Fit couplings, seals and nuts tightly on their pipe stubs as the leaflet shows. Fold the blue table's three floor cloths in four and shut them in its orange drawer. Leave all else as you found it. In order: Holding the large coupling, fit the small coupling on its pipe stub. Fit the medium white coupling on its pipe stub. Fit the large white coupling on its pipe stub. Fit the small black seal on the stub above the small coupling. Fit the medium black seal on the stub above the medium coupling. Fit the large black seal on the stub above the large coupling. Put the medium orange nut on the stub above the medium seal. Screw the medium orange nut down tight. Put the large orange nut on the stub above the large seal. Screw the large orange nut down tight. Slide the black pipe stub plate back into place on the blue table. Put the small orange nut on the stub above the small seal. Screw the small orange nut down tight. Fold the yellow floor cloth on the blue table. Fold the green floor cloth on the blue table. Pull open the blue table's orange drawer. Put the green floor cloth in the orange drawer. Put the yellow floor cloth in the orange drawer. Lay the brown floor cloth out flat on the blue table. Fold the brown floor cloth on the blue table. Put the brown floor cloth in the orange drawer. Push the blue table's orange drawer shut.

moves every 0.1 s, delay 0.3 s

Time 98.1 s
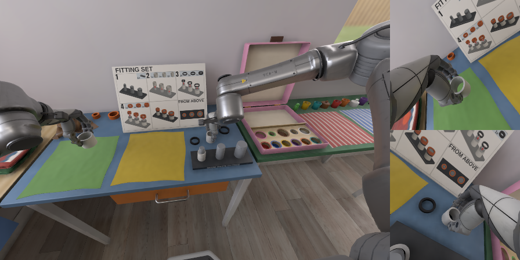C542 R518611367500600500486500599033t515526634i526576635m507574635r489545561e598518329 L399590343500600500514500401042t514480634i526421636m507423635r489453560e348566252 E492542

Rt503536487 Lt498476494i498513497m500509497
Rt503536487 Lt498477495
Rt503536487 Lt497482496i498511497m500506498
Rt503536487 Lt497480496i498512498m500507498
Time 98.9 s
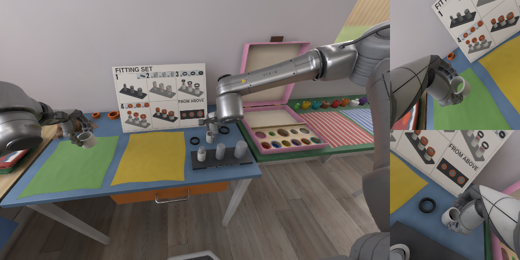C542 R518611367500600500486500599033t515526634i526576635m507574635r489547560e598518329 L399590343500600500514500401041t514479634i526421635m507423635r489453560e348566252 E492542

R501468499t503536487 Lt498476494
R501468500t503536487 Lt497476494
R500469500t503536487e502483491 Lt497476494m500509498
R501470498t502536487 Lt497476494
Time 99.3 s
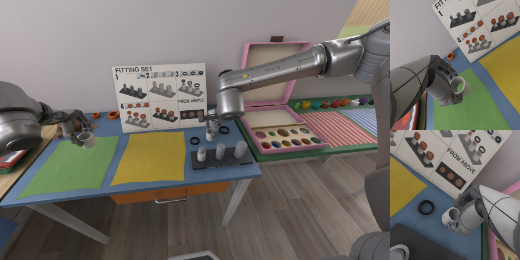C542 R518606367500600500486500599033t515526634i526576635m507574635r489547560e599515327 L399591343500600500514500401041t514479634i526421635m507423635r489453560e348566252 E492542

R502474493t502536487 Lt497476494
R504479487t502536487 Lt497477494
R506487481t502536487 Lt497478495m500508497
R507493475500500501500t502536487 Lt497478495i499513497
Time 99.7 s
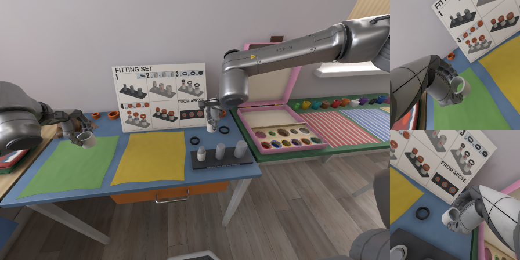C542 R518593367500600500486500599033t515526634i526576635m507574635r489547560e600508323 L399590343500600500514500401041t514479634i526421635m507423635r489453560e348566252 E492542

R509497470t502536487 Lt497478495m500508498
R509498468t502538485m499482493 Lt497478495
R509499467t503542482i497477493m499480492 Lt497478495
R509500468499500501500t504544481i497476492m500479491e508495491 Lt497478495
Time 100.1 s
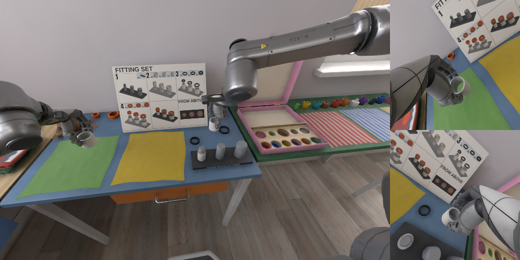C542 R520587360500600500486500599033t515526634i526576635m507574635r489547560e604505319 L399590343500600500514500401041t514479634i526421635m507423635r489453560e348566252 E492542

R509502472t503544481 Lt497479495
R507503477t503543481 Lt497479495
R504506487t502540484i497478493m499481493 Lt497479496m500507498
R501508495t501532489i498482495m499485495r500500499 Lt497479496i498512498
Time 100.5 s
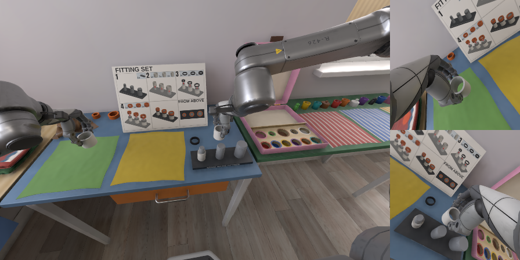C542 R523586347498600501486499599033t515526634i526576635m506574635r489547560e609503314 L399590343500600500514500401041t514479634i526421635m507423635r489453560e348566252 E492542

R500506499t500530490i498484495m499486495 Lt497479496
Rt500530490i498484496 Lt497479496
R501499499t500529491m499486495 Lt496483496i498511498m500506498
Rt500529491r500500501 Lt496487497i498509498m500504499
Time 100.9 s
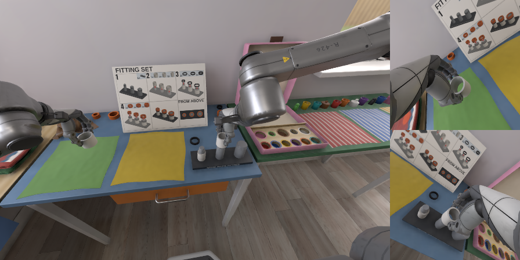C542 R525589341498600500486500599033t515526634i526576635m508575635r489547560e610504314 L399590343500600500514500401041t514479634i526421635m507423635r489453560e348566252 E492542

Rt501531490 Lt496487497
Rt501532489i497483495m499485494 Lt496485497
Rt501532489 Lt497478496i498512498m500507498
R500501499t501532489 Lt498475494i498514497m500509497
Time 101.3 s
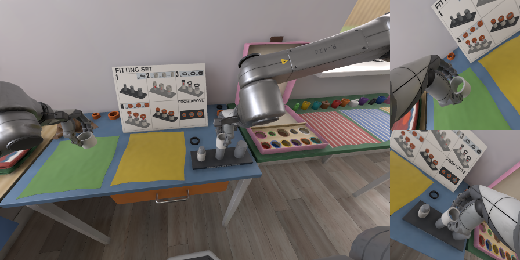C542 R525590341498600500486500599033t514526634i527576636m507575635r489547560e610504314 L399590343500600500514500401042t514480634i526421636m507423635r489453560e348566252 E492542

R500502499t501532489 Lt498475494
R501503499501500499500t501532489 Lt497476494
R501504499t501532489m500486495 Lt497478495i498514497
R500504499t501532489 Lt497478495i498513497m500508497
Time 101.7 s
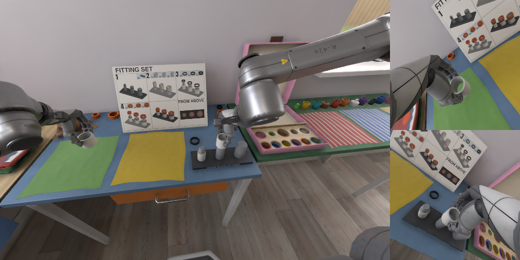C542 R525590341498600500486500599033t515526634i526576635m506574635r489547560e609504314 L399590343500600500514500401041t514479634i526421636m507423635r489453560e348566252 E492542

R500505499t501532489 Lt497479495
R501506499t500532489 Lt497479495m500507498
R501508499t500532489 Lt497478495
R501510499t500532489 Lt497477495m500508498
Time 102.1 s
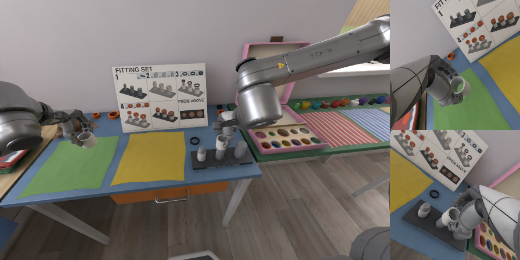C542 R525592341499600501486499599033t515526634i526576635m507574635r489547560e608505316 L399590343500600500514500401041t514479634i526421636m507423635r489453560e348566252 E492542

R501511499t500532489 Lt497477495
R501512499t500532489 Lt497477495
R501512499t500532489 Lt497478495
R501511499t500532489 Lt497478495
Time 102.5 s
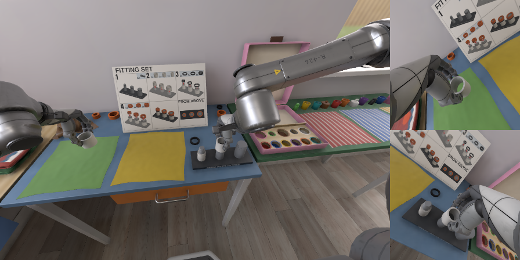C542 R525595341499600500486499599033t515526634i526576635m507574635r489547560e608507317 L399590343500600500514500401041t514479634i526421635m507423635r489453560e348566252 E492542

R501511499t500532489 Lt497478495
R501512499t500532489 Lt497478495
R500512499t500532489e495506506 Lt497478495
R500511499t500532489e495506506 Lt497478495
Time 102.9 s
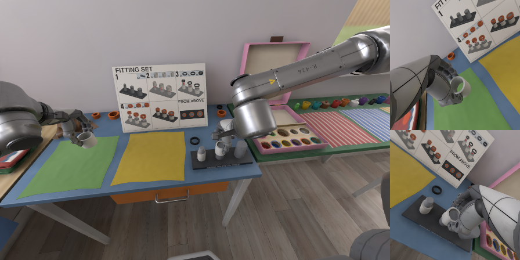C542 R525600341499600500486500599033t515526634i526576635m507574635r489547560e606510320 L399590343500600500514500401041t514479634i526421635m507423635r489453560e348566252 E492542

R500508499t500532489e497505505 Lt497478495
R501506499t500532489e499504503 Lt497478495
R501504499t500532489e499503502 Lt497478495
R501503499t500532489 Lt497478495
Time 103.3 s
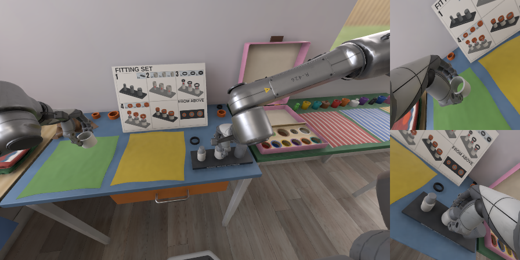C542 R525605341499600500486500599033t515526634i526576635m507574635r489547560e605512322 L399590343500600500514500401041t514479634i526421635m507423635r489453560e348566252 E492542

R501503499t500532489 Lt497478495
R501504499t501536487i497480494m499484494 Lt496478495
R501505499t502540484i497478493m499481493 Lt496478495
R501506499t502544481i497476492m499479491 Lt496478495
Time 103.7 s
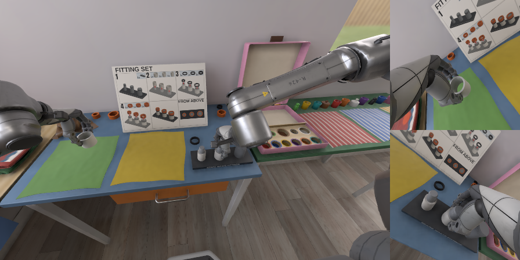C542 R525607341499600501486499599033t515526634i526576635m507574635r489547560e604513323 L399590343500600500514500401041t514479634i526421635m507423635r489453560e348566252 E492542

R501507499t502544481m500480492 Lt496478495
R501508499t502543481 Lt496478495
R501509499t505543482m500479491 Lt496478495
Rt505543482 Lt496478495i499513497
R501509499t505543482 Lt496478495
Rt505543482 Lt496478495
Rt505543482 Lt496478495
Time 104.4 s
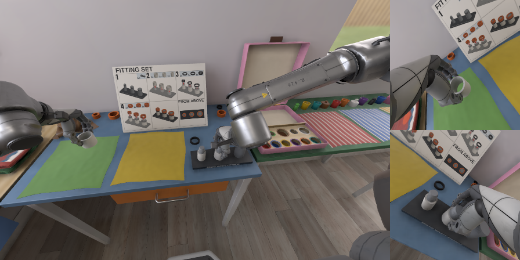C542 R525608341499600501486499599032t515526633i528575635m506574635r489547560e604514324 L399590344500600500514500401041t514479634i526421635m507423635r489453560e348566253 E492542

Rt505544482 Lt496478495
Rt505544482 Lt496479495
R501508499t505544482 Lt496479495m500507498
R501506499t505543482 Lt496479495
R501505499t505543482i495478493 Lt496478495
R501503499t505543482 Lt496478495
R501501499t505543482 Lt496478495
R501500499t505544482i497477493 Lt496478495
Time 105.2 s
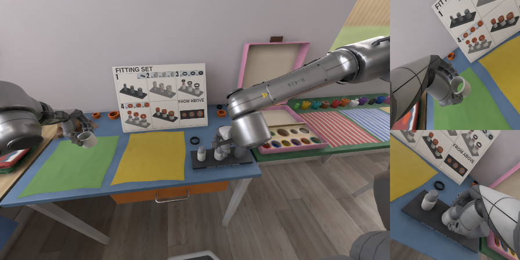C542 R525608341499600501486499599032t515526634i528575635m506573634r489547560e604514324 L399590344500600500514500401041t514479634i527421635m507423635r489453560e348566253 E492542

R501498499t505544482 Lt497478495
R501497499t505543482 Lt497478495
R500496499t504539485i497479494m500482493 Lt497479495
Rt503532489i497483495m500485494r500500499 Lt497479495
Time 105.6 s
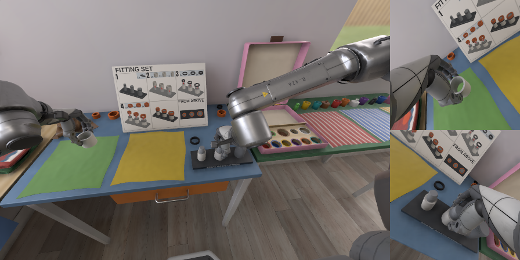C542 R525607341499600501486499599032t515526634i526575635m506573634r489547560e604514323 L399590343500600500514500401041t514479634i527421635m507423635r489453560e348566252 E492542

R501498499t502529491i497484496m500486495 Lt497479495
R501499499t502529491 Lt497478495
Rt502529491i498484496 Lt497478495
Rt502530490 Lt497478495
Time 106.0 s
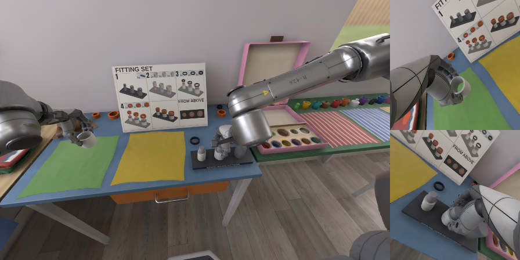C542 R525606341499600501486499599033t514526634i526576635m507574635r489547560e605513323 L399590343500600500514500401041t514479634i527421635m507423635r489453560e348566252 E492542

Rt503532490r500500501 Lt497478495
Rt503532489m499485494 Lt497478495
R501501499t503532489i497483495 Lt497478495
R501502499t503532489 Lt497478495
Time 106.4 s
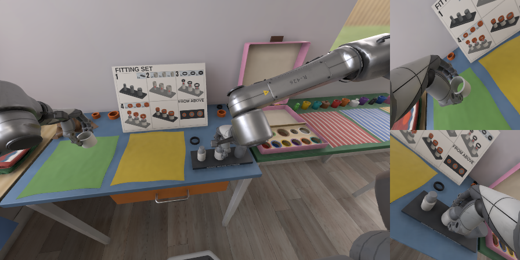C542 R525606341499600500486499599033t514525634i527575635m507574635r489547559e605513322 L399590343500600500514500401041t514479634i527421635m507423635r489453560e348566252 E492542

R501503499t503532489 Lt497478495
R500503499t502523494i498488497m500490496 Lt497479495
Rt500507499i500497499m500497499 Lt497479495
Rt500499500i500501500m500501500 Lt497478495
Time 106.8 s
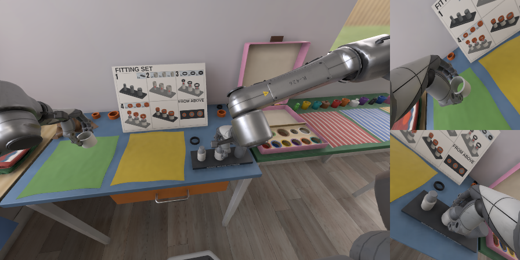C542 R525607341499600501486499599033t514525634i526575635m506573635r489547560e605513323 L399590343500600500514500401041t514479634i527421635m507423635r489453560e348566252 E492542

Lt497478495
Ri500501500m500501500 Lt497478495
Rt500500499i500501500 Lt497478495
R501500499t500498500i500503500m500503500 Lt497478495
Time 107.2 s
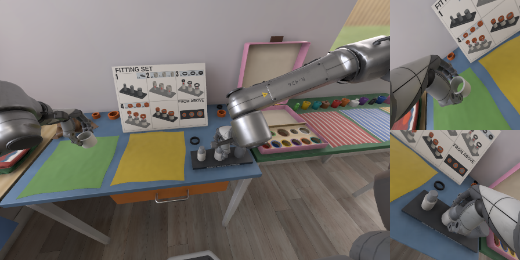C542 R525607341499600501486499599037t514523634i527577635m506575635r489547560e604514323 L399590343500600500514500401041t514479634i527421635m507423635r489453560e348566252 E492542

Rt499494500i500506500m500508500r500498503 Lt497478495
Ri499506500r500499505 Lt497478495
Ri499503500m501505500r500499506 Lt497478495
Rt500499500m501501500r500499506 Lt497478495
Rr500498505 Lt497478495
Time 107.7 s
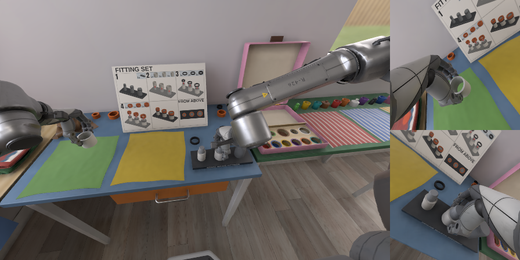C542 R525608341499600500486499599046t513519634i527582635m506581635r489546562e604514323 L399590343500600500514500401041t514479634i527421635m507423635r489453560e348566252 E492542

Rt500501500r500498504 Lt497479495
Rr500499502 Lt497479495i497513497
Lt497478495
Lt498478495
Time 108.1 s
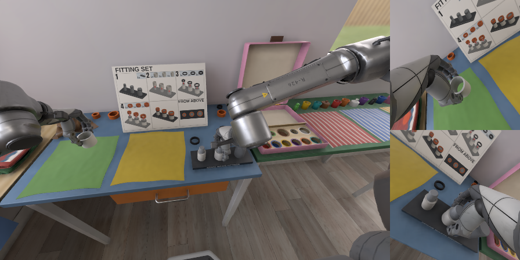C542 R525608341499600500486499599050t513517634i526584635m507584635r489544570e604514323 L399590343500600500514500401041t514479634i527421635m507423635r489453560e348566252 E492542

Lt498478495m500508498
R501496499 L503499499t499471492i498516496m500511496r500501500
R501484499 L513497498t501457484i497524493m499518493r500501501
R501472499 L523495497t502455483i497525493m499519493
R501466500e508479485 L528494497t502455482i497527492m499520492
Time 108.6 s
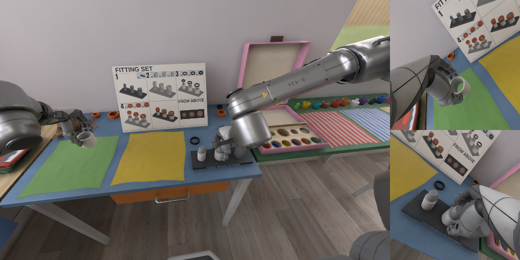C542 R525608341499600500486499599050t513518634i526584635m507584635r489543571e604514323 L399590343500600500514500401041t514479634i526421635m507423635r489453560e348566252 E492542

R502467503e508481484 L529495497t502455483m500520493r500499499
R505475512e511489486 L528495498t501458484i497526492m500519493
R509485523e514499489 L528495498t500461486i497524493m500517494
R514493534e514504491 L529494498t500464488i497521494m499515495
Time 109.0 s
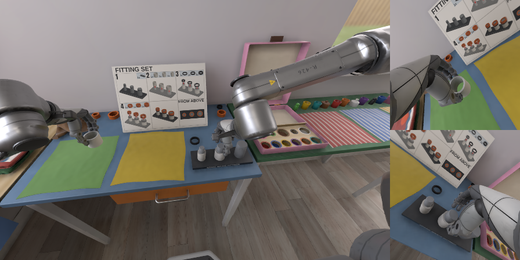C542 R525598341499600501486499599050t513518634i526584635m507584635r489543571e607508319 L407589343500600500514500401040t514478634i526421635m507424635r489454561e350567258 E492542

R517498540e512507494 L529495498t499467490i497520495m499514496
R517499542500500500500 L528495497t499469491i497519495m499513496
R517499542 L527495497t498471492i498518496m500512496
R517499542 L528496498t498472492
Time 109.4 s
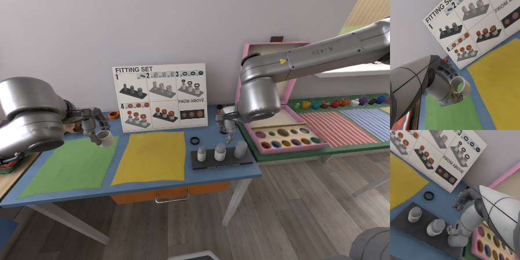C542 R528591350499600500486500599049t513518634i526584635m507584635r489543571e612506313 L418587342500600500514500401040t514478634i526421635m507424635r489453560e354569268 E492542

R516499542 L530497498500501500500t498472492e513493525
R515501542 L537497498500504500500t498471492e517487529
R513502542 L542496498500507500500t499469491i497519495m499513496
R509503542501500500500 L546497499500508499500t499467490i497520495m499514495e525493533
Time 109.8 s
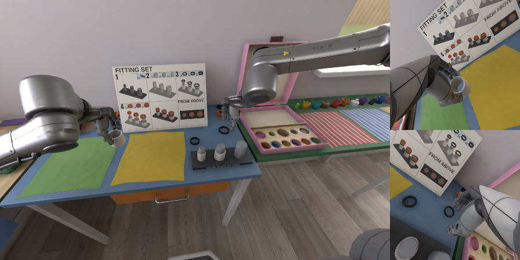C542 R535591368500600499486501599049t513518634i526584635m507584635r489543571e615509312 L430586341500600500514500401040t514479634i527421636m507424635r489453560e360571279 E492542

R505504541 L547499500500508499500t499467490e523485531
R502505539 L547499499500508499500t499466490e524478530
R500506538 L546498499500508499500t499466490e527485529
R497507538 L546498499500508499500t499466490e533495529
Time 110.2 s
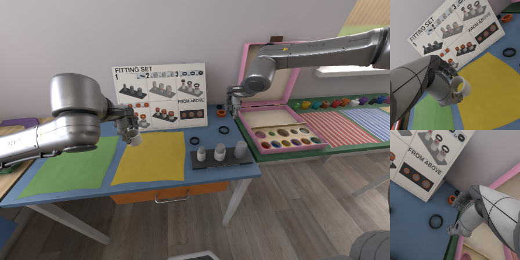C542 R540592386500600499486501599049t513518634i526584635m507584635r489543571e614513315 L446585341500600500506500400040t514479634i526421636m507424635r489453560e368566291 E492542

R496509539 L546499500500508499500t499467490e536501528
R495510539 L546499500500508499500t499467490
R495509539 L546499499500508499500t499467490
R495509538 L546499499500508499500t499467490
